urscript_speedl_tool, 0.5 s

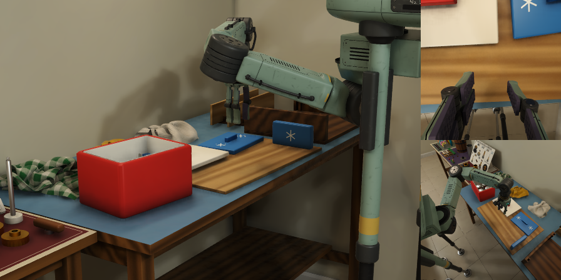R 78 443 1973, 0 100 -1, 65 0 76, 46. Base. Camera 596, 0 25 97, 100 2 0

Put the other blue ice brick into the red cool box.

speedl(in_tool([-0.018, 0.238, 0.020, 0.00, 0.00, -0.06]), a=5)
rq_move(157)
set_base([0.000, 0.000, 0.000])
